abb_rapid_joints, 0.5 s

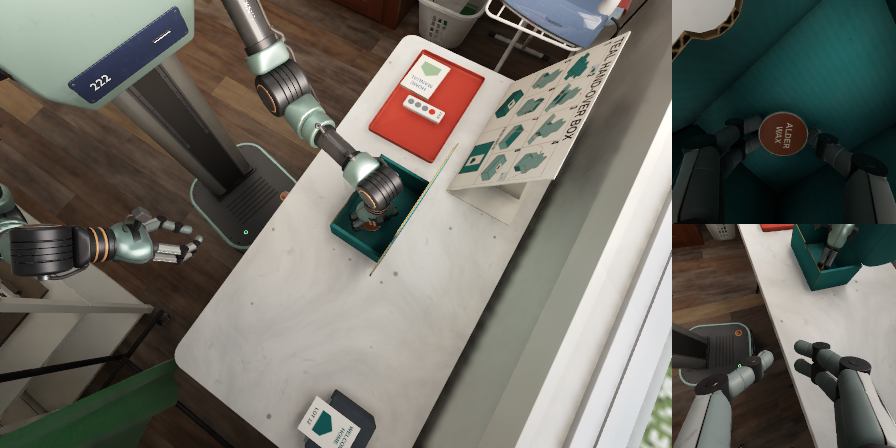R joints -6 38 138 68 -92 42, 366 -171 214, 17 56 -81, 98 -9 15, 22, tips 0 -21 146, 12 19 146, -12 19 146. L joints 33 -7 61 -6 -94 -118, 587 174 20, 0 0 -100, 53 85 0, 46, tips 0 32 145, 12 -31 146, -12 -31 146. Torso joints 702. Base. Camera 716 -44 853, -22 17 -96, 70 71 -4
T_ROB_R: MoveAbsJ [-5.6,38.4,138.4,68.5,-91.9,42.2], vmax, fine, tool0;
T_ROB_R: g_MoveTo 22.4;
T_ROB_R: Set_thumb [0.0,-20.6,145.7];
T_ROB_R: Set_index [11.5,19.2,146.3];
T_ROB_R: Set_middle [-11.5,18.7,146.3];
T_ROB_L: MoveAbsJ [33.1,-7.3,61.1,-6.1,-94.2,-118.4], vmax, fine, tool0;
T_ROB_L: g_MoveTo 46.4;
T_ROB_L: Set_thumb [0.0,32.4,145.3];
T_ROB_L: Set_index [11.5,-31.3,146.3];
T_ROB_L: Set_middle [-11.5,-30.9,146.4];
Set_torso [702.3];
Set_base [0.0,0.0,0.0];

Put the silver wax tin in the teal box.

T_ROB_R: g_MoveTo 22.8;
T_ROB_R: Set_thumb [0.0,-20.8,145.0];
T_ROB_R: Set_index [11.5,19.2,146.4];
T_ROB_R: Set_middle [-11.5,19.1,146.4];
T_ROB_L: MoveAbsJ [33.0,-7.3,61.3,-6.1,-94.3,-118.5], vmax, fine, tool0;
T_ROB_L: g_MoveTo 56.0;
T_ROB_L: Set_thumb [0.0,37.2,145.3];
T_ROB_L: Set_index [11.5,-36.4,146.3];
T_ROB_L: Set_middle [-11.5,-35.8,146.3];
Set_base [-0.2,0.0,0.0];
